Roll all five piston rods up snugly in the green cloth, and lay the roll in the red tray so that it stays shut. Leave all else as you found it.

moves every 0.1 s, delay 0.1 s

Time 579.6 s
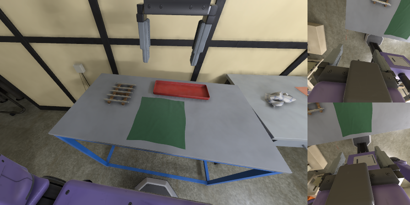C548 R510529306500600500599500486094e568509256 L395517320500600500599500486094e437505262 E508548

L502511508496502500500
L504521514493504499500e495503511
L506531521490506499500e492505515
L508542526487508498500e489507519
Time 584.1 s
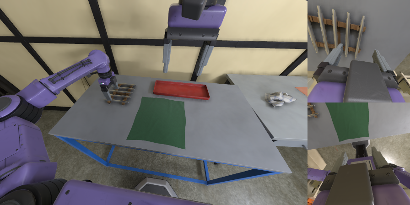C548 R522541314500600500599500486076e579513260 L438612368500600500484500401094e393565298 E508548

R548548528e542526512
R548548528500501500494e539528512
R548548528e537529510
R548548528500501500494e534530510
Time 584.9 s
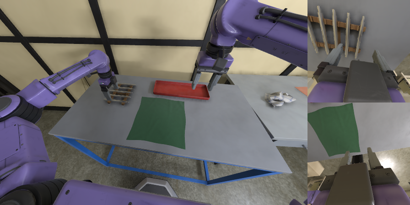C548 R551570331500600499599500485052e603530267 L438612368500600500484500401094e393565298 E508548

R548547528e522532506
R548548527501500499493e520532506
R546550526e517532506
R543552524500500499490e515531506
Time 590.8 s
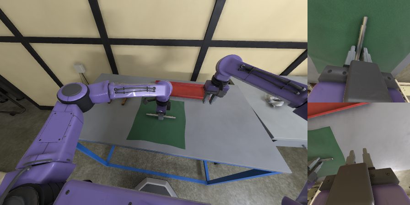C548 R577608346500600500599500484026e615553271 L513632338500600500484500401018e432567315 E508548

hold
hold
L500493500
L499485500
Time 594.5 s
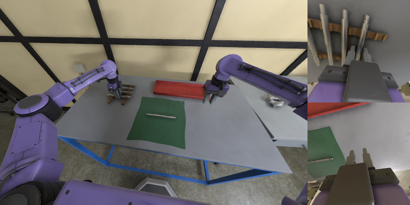C548 R577608346500600500599500484026e615553271 L439629380500600500485500401024e403572305 E508548

L500500500
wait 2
L500499500
L500494500
L501487500e500500500
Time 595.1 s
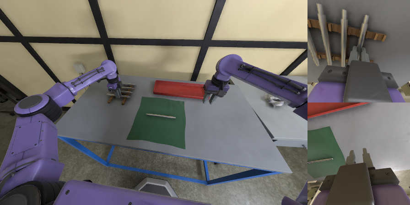C548 R577608346500600500599500484026e615553271 L439629380500600500485500401013e403572305 E508548

L505474498e500494499
L512465494
L529468486
L545478478
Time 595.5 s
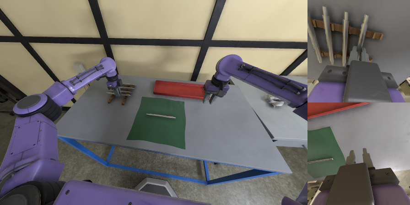C548 R577608345500600500599500484026e615553271 L441624380500600500485500401013e403571305 E508548

L558490472
L564497470e513495507
L565500469
L566502468
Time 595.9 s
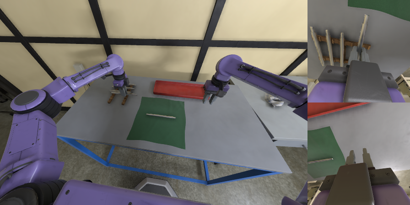C548 R577608346500600500599500484026e615553271 L455619373499600500485500401013e405567306 E508548

L566502468
L567502468500501499500e528494512
L567502468e530496512
L566502468e533498512
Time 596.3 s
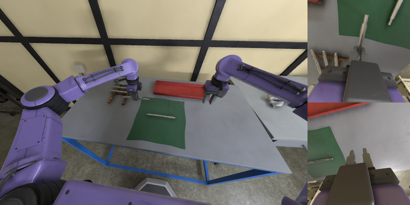C548 R577608345500600500599500484026e615553271 L476620364499600500485500401013e412565309 E508548

L566501468e538495512
L566502468e541495511
L565504468e544496510
L562509470e543500508
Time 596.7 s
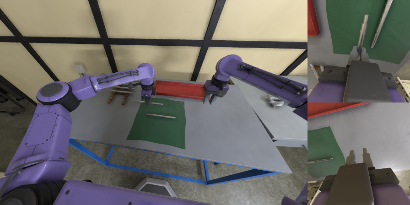C548 R577608345500600500599500484026e615553271 L496620354500600500484500401013e423564313 E508548

L548520476
L532530484
L516531492
L506527497500500500510
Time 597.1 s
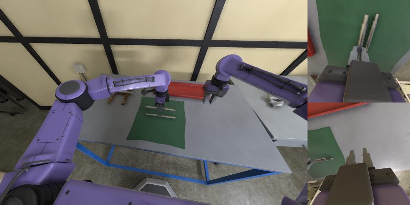C548 R576608346500600500599500484026e615553271 L512625346500600500484500401013e434565315 E508548

L501517499500500500504
hold
hold
hold
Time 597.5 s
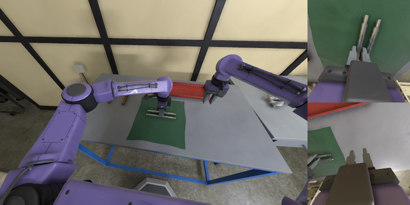C548 R577608346500600500599500484026e615553271 L514632345500600500484500401017e436567316 E508548

L500500500
hold
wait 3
L500493500
L499485500e497496499
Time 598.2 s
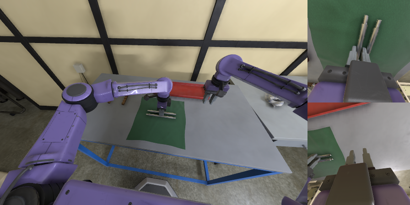C548 R577608346500600500599500484026e615553271 L514632345500600500484500401017e436568316 E508548

L496470502e496488498
L490460506500500500503e492484497
L474463516e481483495
L458473527501500500504e472492495
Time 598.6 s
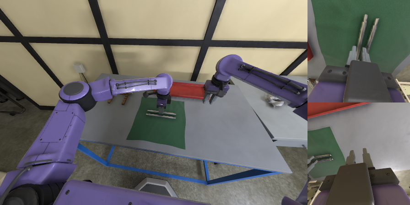C548 R577608346500600500599500484026e615553271 L513625346500600500484500401018e435565315 E508548

L444486535
L437494539
L435499540e464507492
L435500541501500500505e467509492
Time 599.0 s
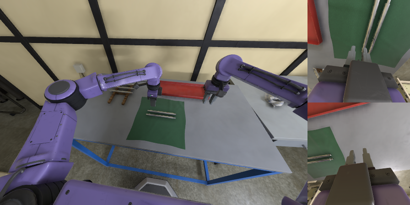C548 R577608346500600500599500484026e615553271 L499619355500600501484501401022e425563313 E508548

L435500540e469510491
L435500541e475508492
L434501541501500500500e479508493
L434501541501500500504e483509494
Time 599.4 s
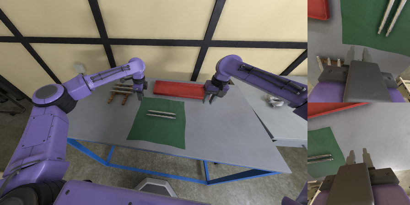C548 R577608346500600500599500484026e615553271 L479619367501600502484502401027e416566311 E508548

L434501541
L435501540
L437501538
L442500535502500501503
